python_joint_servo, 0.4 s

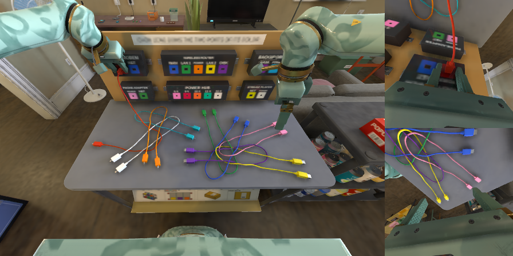R joints 126 46 -116 107 -113 112 -51, 457 -276 179, -8 -19 -98, 93 -35 -1, 110. L joints 113 43 -102 80 -121 78 -161, 670 290 212, 51 1 -86, -1 100 1, 34. Torso joints 310. Base. Head 0 51. Camera 153 0 479, 63 0 -78, 0 -100 0
right.servo_j([2.198, 0.812, -2.030, 1.860, -1.965, 1.954, -0.897])
right.gripper.move(0.110)
left.servo_j([1.972, 0.747, -1.785, 1.393, -2.108, 1.354, -2.815])
left.gripper.move(0.034)
torso.move(0.310)
base.move(0.000, 0.000, 0.000)
head.move(-0.001, 0.894)

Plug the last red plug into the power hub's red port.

right.servo_j([2.199, 0.812, -2.029, 1.863, -1.965, 1.954, -0.895])
left.servo_j([2.010, 0.813, -1.793, 1.520, -2.133, 1.389, -2.770])
head.move(0.001, 0.893)
